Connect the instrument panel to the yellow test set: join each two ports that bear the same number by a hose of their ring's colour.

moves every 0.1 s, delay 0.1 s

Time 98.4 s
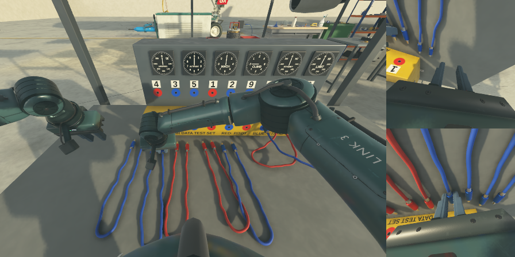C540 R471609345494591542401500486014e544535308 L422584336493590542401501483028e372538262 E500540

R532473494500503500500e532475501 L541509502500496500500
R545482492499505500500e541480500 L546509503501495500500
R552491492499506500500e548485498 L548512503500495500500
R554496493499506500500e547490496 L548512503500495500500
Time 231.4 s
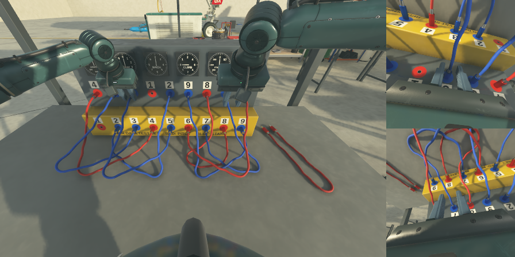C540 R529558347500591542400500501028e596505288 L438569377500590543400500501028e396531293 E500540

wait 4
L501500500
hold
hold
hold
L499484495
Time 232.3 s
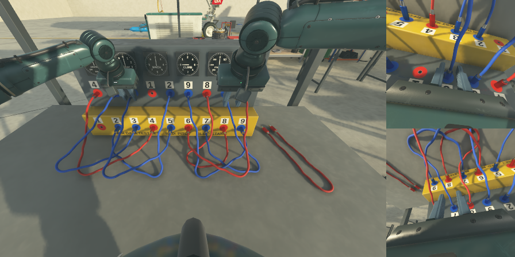C540 R529558347500591542400500501028e596505288 L438569377500590543400500501028e396531293 E500540

L499469488
L500465474
L500472462
L499482460
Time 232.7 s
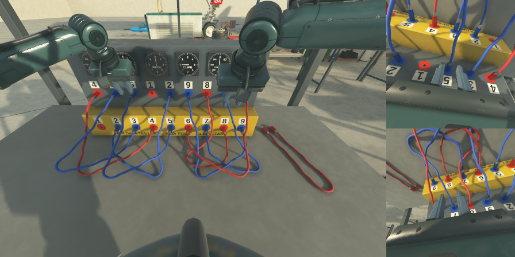C540 R529558347500591542400500501028e596505288 L438559372500590543400500501028e394528290 E500540

L499490467
L499497481
L500500493
hold
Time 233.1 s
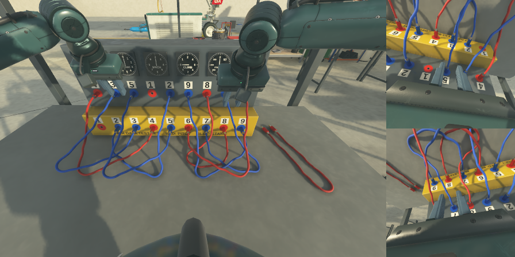C540 R529558347500591542400500501028e596505288 L437554359500590544400500501028e387527284 E500540

hold
L500500500
hold
B500497500
B500493500
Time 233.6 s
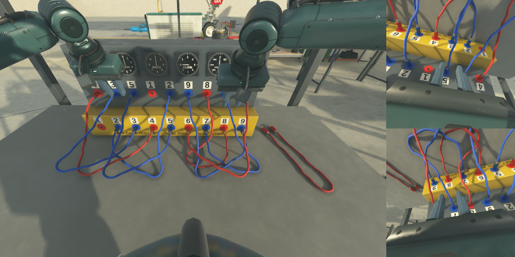C540 R529558347501591542400500501028e596505288 L438554359501590543400500501028e388527284 E500540

B500488500
B500484500
B500479500
B500475500
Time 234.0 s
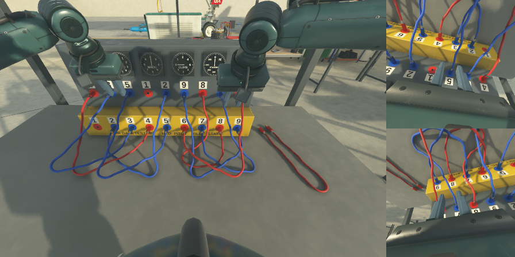C540 R529558347501591542400500501028e596505288 L438554359501590543400500501028e388527284 E500540

B500472500
B500469500
B500466500
B500464500
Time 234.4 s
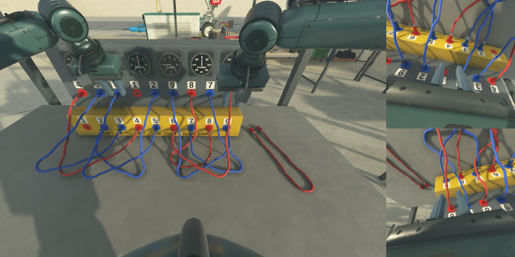C540 R529558347501591542400500501028e596505288 L438554359501590543400500501028e388527284 E500540

B499462500
B499461500
B500461500
B500461500
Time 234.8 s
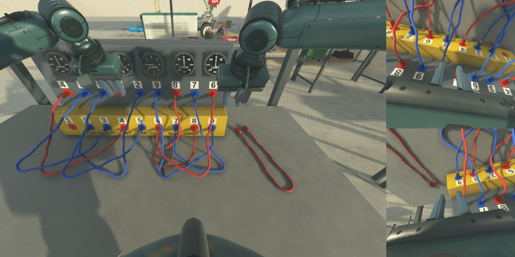C540 R529558347500591542400500501028e596505288 L438554359500590543400500501028e388527284 E500540

B500463500
B500464500
B500466500
B500468500
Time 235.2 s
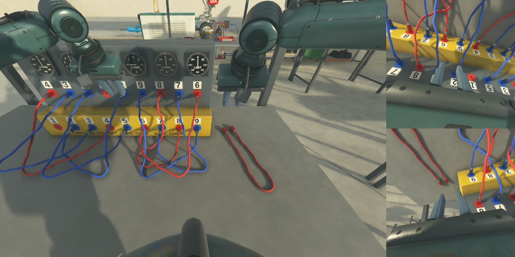C540 R529558347500591542400500501028e596505288 L438554359500590543400500501028e388527284 E500540

B500472500
B500475500
B500479500
B500483500
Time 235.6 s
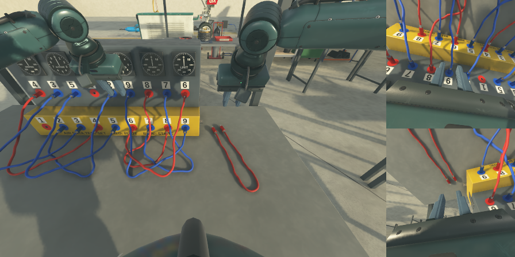C540 R529558347500591542400500501028e596505288 L438554359500590543400500501028e387527284 E500540

B500488500
B500493500
hold
hold
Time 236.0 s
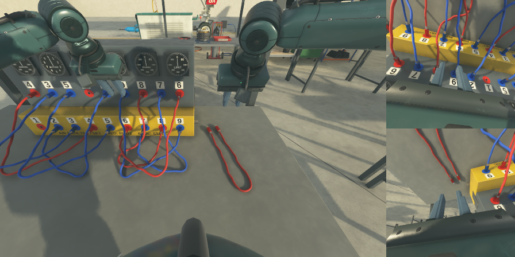C540 R529558347500591542400500501028e595505288 L438554359500590543400500501028e387527284 E500540

R503513489497500500496 L514502497500499500500
R508527478494500500489 L530503493500498500500
R512539470491500500500 L544504491500497500500
R512543466490500500492 L548505490500497500500
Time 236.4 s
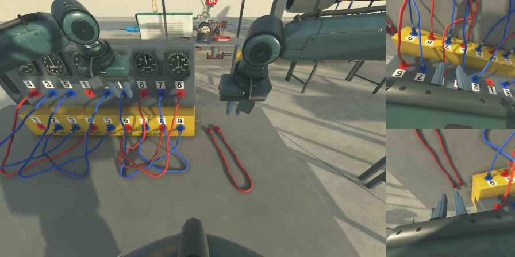C540 R532567339500593536400500501017e600508288 L448555356499590543400500498028e392526288 E500540

R512545464489500500500e514515497 L550506489500497500500e527493520
R512545463489500500497e514515497 L550506489500497500503e530492519
R512544463489500500500e513517497 L550505489500497500500e533493520
R512545465489500500495e512519499 L548506489500497500500e534495518
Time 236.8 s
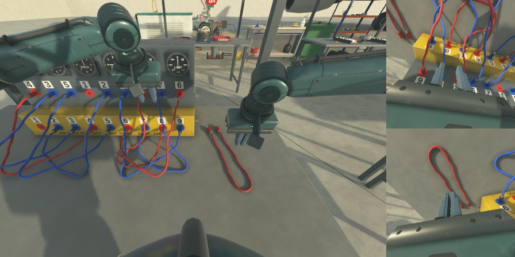C540 R537586324501598521400500501004e605515287 L469557352497590543400500494028e405523297 E500540

R511546471491500500500e508520501 L540505491500497499500
R508547478493500500500e504521504 L529503494500498499503
R504542488496500500500 L516502497
R501534495
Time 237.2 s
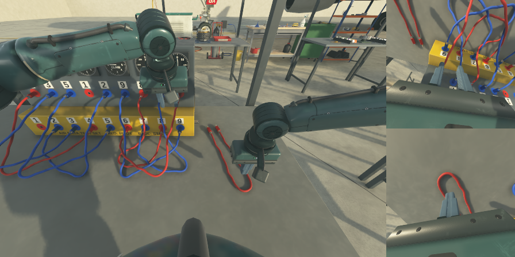C540 R540605314501599511400500501000e608523288 L482559349497590543400501491031e415522301 E500540

R498523490
R495514480
R491507468
R489503460e492500506
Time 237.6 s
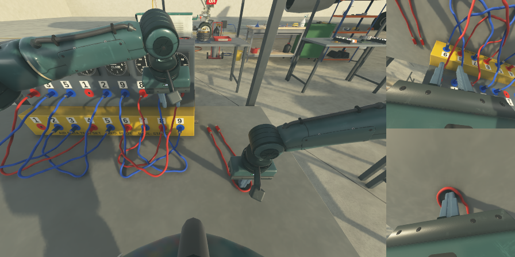C540 R538612306500599511400500501000e607527290 L482559349497590543400501491031e415522301 E500540

R489501456e491499507
R489499456499500500500e488499509
R492489468
R494477486500500500510
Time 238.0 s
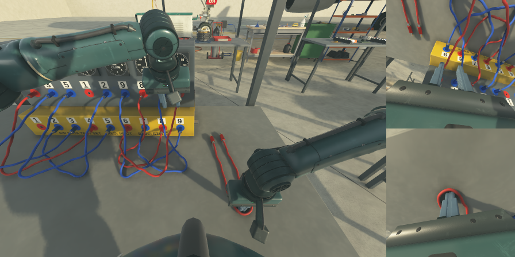C540 R534611290500599511400500501000e603526293 L482559349497590543400501491031e415522301 E500540

R497473511502500500507
R499477531504499500507
R500486548506498500500
R499494556508497500506e500497499
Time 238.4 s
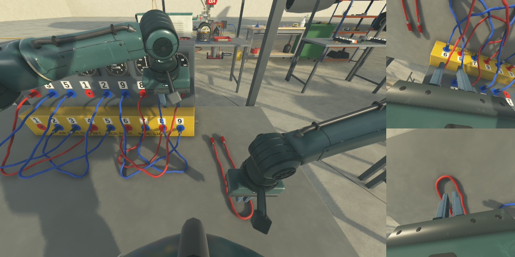C540 R533601300500599516400500500010e604522290 L482559349497590543400501491031e415522301 E500540

R499499560509497501500e496500502
R499500560509497501506e496502504
R500500560509498501500e493504506
R500500559510498500505e492504507
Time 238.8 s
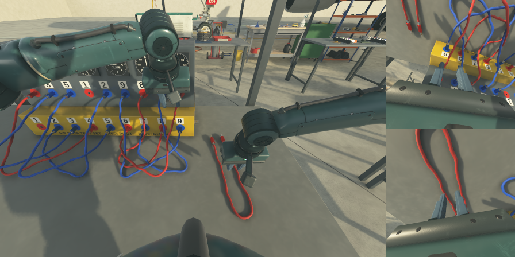C540 R533601325499596528400500496021e602522292 L482559349497590543400501491031e415522301 E500540

R499499559510497500500e491505508
R499499556509497500504e489505509
R500499548508498501500e490506508
R500500537506498501500e492505506
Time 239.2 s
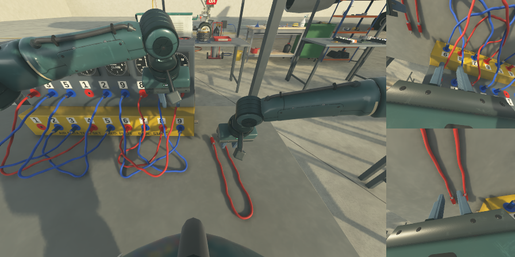C540 R533601348497592539400500492030e598524295 L482559349497590543400501491031e415522301 E500540

R499499521
hold
R500500500501500500500
hold
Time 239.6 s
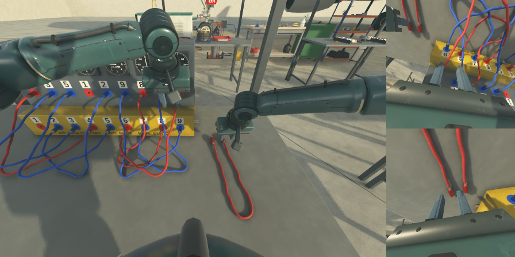C540 R533600353496591542400500491030e597524296 L482559349497590543400501491031e415522301 E500540

hold
R500506508500499500500
R500513515500498500500
R500519516
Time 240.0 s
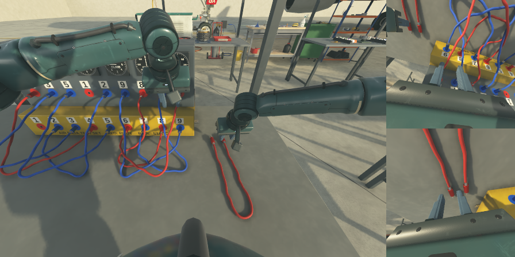C540 R533603356496591542401500490030e596526297 L482559349497590543400501491031e415522301 E500540

R499520512
R499519509
R499516508
R500509505
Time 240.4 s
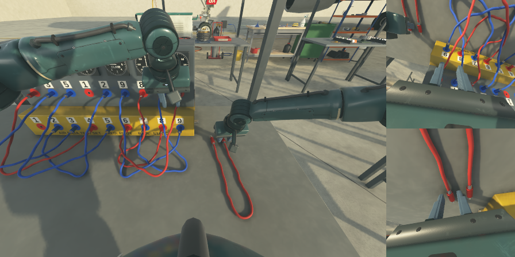C540 R533611360496591542401500490030e593531299 L482559349497590543400501491031e415522301 E500540

hold
R500501500
R500501500500500500470
hold
hold
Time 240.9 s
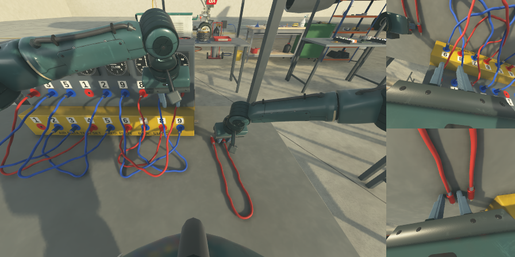C540 R533611361496591542401500490022e593532300 L482559349497590543400501491031e415522301 E500540

hold
hold
hold
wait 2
R506488497 L516500500500497500500
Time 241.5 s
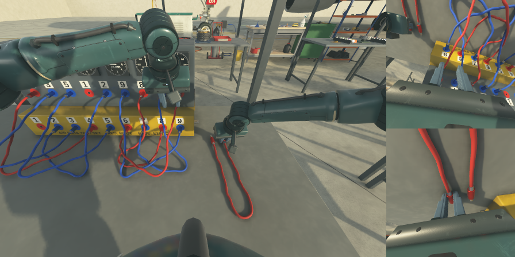C540 R533611361496591542401500490014e593532300 L482559349497590543400501491031e415522301 E500540

R515476494e515484489 L533500499500494500500
R531473493500502500500e525483482 L548500498500492501500
R543482491500504500500e531490477 L553500498500491501500
R550491491500504500500e536497472 L555502499500491500500
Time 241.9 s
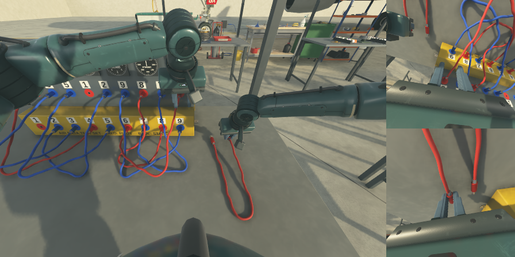C540 R539604359496591542400500490014e599527295 L494559349494590542401501484031e427521305 E500540

R553497491500504500500e535501470 L554505499500491500500
R553499491500504500500e532504470 L548517501501492500500
R549499492500504500500e527503471 L538532503501494499500
R542499494500504500500 L523546507500497499500
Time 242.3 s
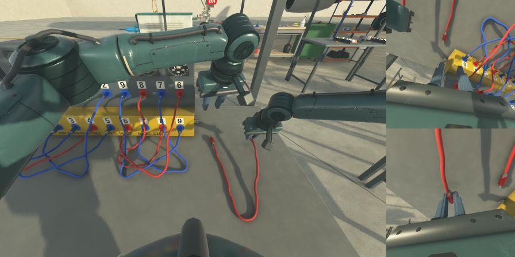C540 R563602355499590543400500497014e616528280 L518564349487590541405500470031e455523306 E500540

R532500495 L509552509
R518499497 L501555509e503526504
L500552508
R500500500 L500545507
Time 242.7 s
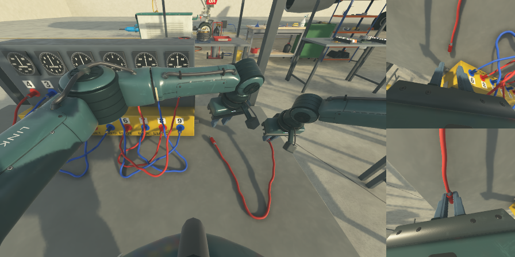C540 R575601353500590543400500500014e621528274 L522585353487590541405500468031e458534307 E500540

L500534505
R500500500499501500500 L500518503
L500506501
R499500500500500500500
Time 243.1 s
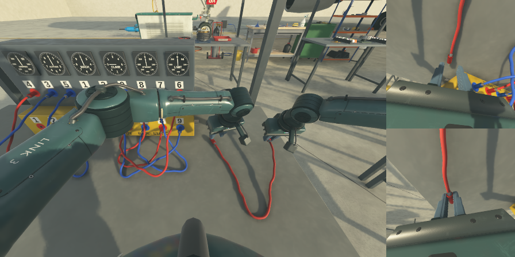C540 R575601353501591542400500501014e620528275 L522597355487590541405500469031e459539307 E500540

hold
hold
L499510504500497500500
L499519508500496499500
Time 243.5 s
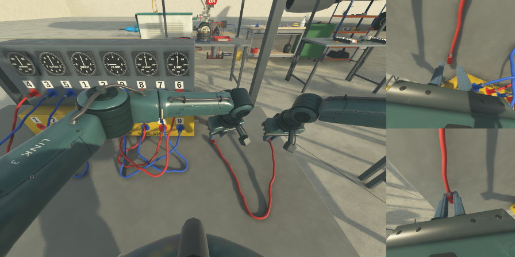C540 R574601353500591542400500501014e621528275 L522597355487590541405500468031e459540307 E500540

L499524510500496499500
L498522509
L498519508
L498516507
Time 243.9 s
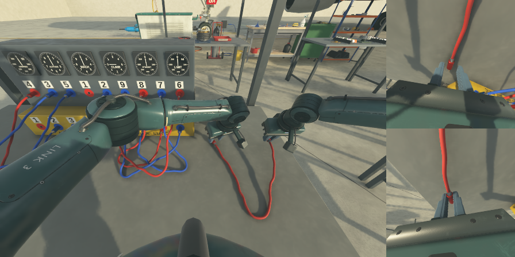C540 R574601353500591542400500501014e621528275 L521607358486591540407501464031e462546307 E500540

L498510504
hold
hold
L500501500500499500469
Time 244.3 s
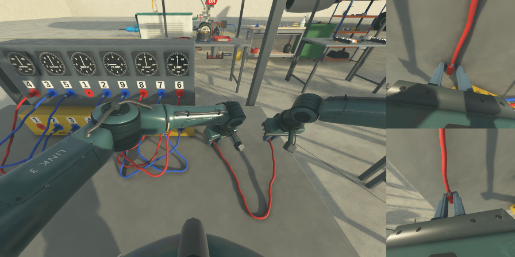C540 R574601353500591542400500501014e621528275 L520610360486591540407501464031e462547306 E500540

hold
hold
hold
hold
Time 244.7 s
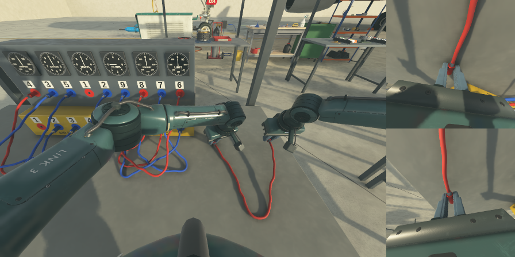C540 R574601353500591542400500501014e621528275 L520610360485591540407501463014e462547306 E500540

hold
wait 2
L500485498500502500500e497487502
R500497500 L500469496500504500500
R500483500 L499455495500505500500
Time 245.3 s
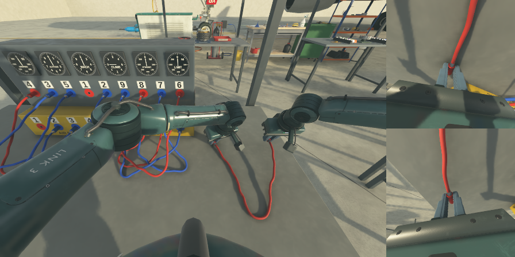C540 R574602353500591542400500501014e620528275 L520606359486590540406501465014e460543307 E500540

R498466500 L497451494500506500500
R491454500 L492449494500507500500
R483449499 L485450494500507501500e478470501
R472452498 L476455494500506501500
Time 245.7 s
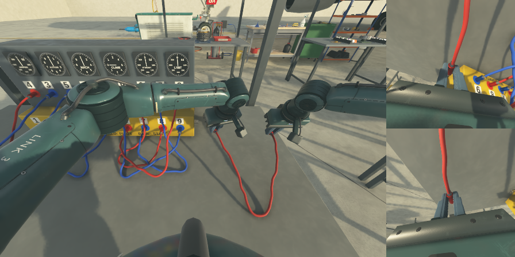C540 R572587353500591542400500501014e620523274 L518586357490590542404501474014e452532308 E500540

R462459498e481476514 L468460495500506500500
R454469498e474475520 L459469497499506500500
R449476499500501499500e470477523 L453476498499505500500
R447481499e467481524 L451482498500504500500
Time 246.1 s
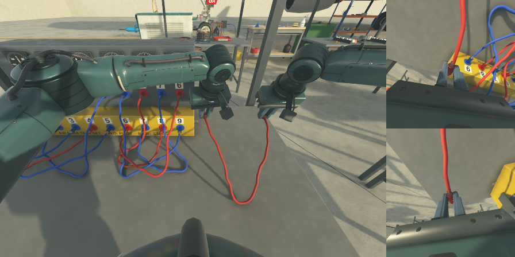C540 R556571352501591542400500501014e610513281 L504571355493590542402501482014e435525307 E500540

R446484498e464483523 L450485498500504500500
R445485498e462484521 L449487498499504501500
R445485498e459485520 L449487499499504501500
R445484498e457485517 L450486499500504500500
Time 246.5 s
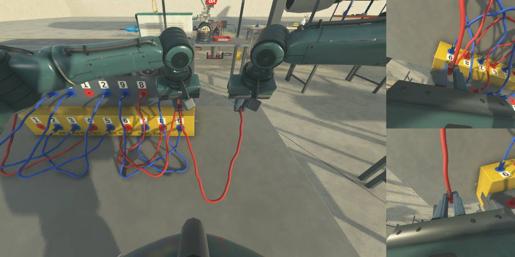C540 R533564351501591542400501502014e594506290 L483564354496590543401501488014e414523301 E500540

R446484498e456487515 L450486499500504500500
R446484498e454489513 L449486498500504500500
R448486499e454492510 L449486499500504500500
R455488499 L450486499500504500500
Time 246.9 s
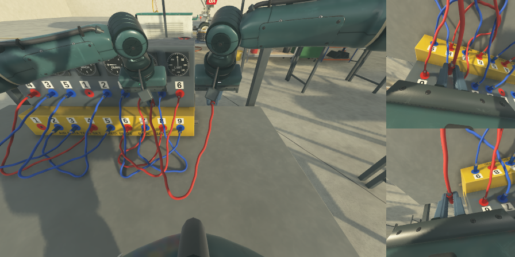C540 R510558351501591542400501502014e575502296 L462558353499590543400501494014e397524291 E500540

R466490499 L452487499499504501500
R482494499 L461489498499503501500
L470491499500502500500
L484496500
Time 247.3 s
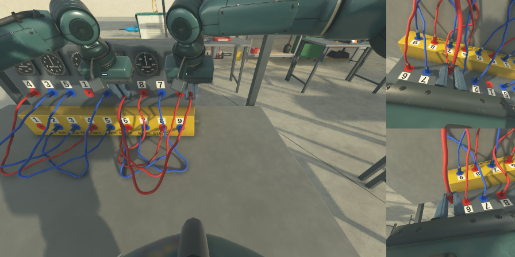C540 R498554350501591542400500502014e566501297 L443553352501590543400501500014e387525283 E500540

L494499500
hold
R500500500
hold
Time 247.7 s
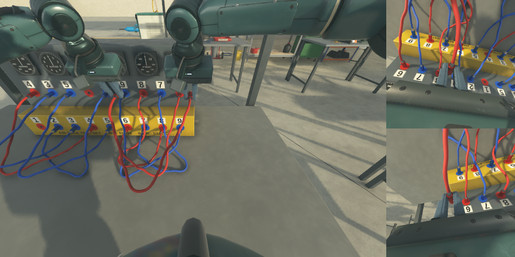C540 R498554350501591542400500501014e567501297 L440552352501590543400501500014e386525282 E500540

hold
B500501500
B500504500
B500507500
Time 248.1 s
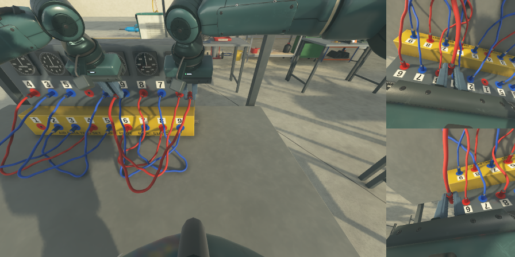C540 R498554350501591542400500501014e566501297 L440552352501590543400501500014e386525282 E500540

B500511500
B500514500
B500518500
B500521500
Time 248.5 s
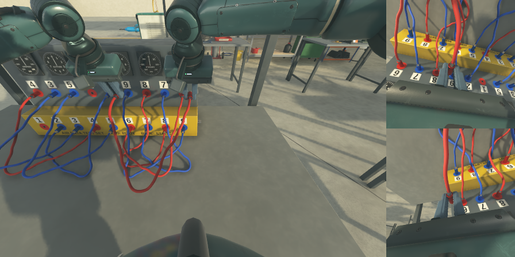C540 R498554350501591542400500501014e565501297 L441552352501590543400501500014e385525282 E500540

B500523500
B500525500
B500528500
B500531500
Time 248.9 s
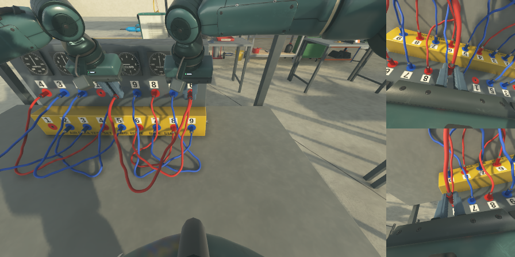C540 R498554350501591542400500501014e565501297 L440552352501590543400501500014e384525282 E500540

B500534500
B500535500
B501536500
B501538500
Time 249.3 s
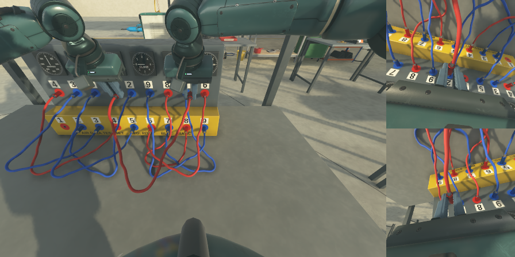C540 R498554350501591542400500501014e564501297 L441552352501590543400501500014e384525282 E500540

B500539501
B500540501
B500541500
B500541500
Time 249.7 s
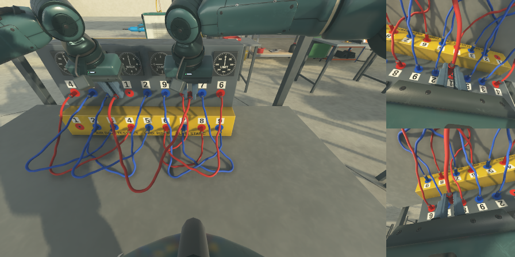C540 R498554350501591542400500501014e564501297 L441552352501590543400501500014e384525282 E500540

B500541500
B500541500
B500540500
B500540500
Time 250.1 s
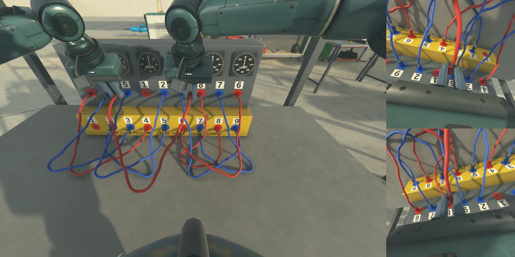C540 R498554350501591542400500501014e564501297 L441552352501590543400501500014e384525282 E500540

B500538500
B500537500
B500536500
B501534500
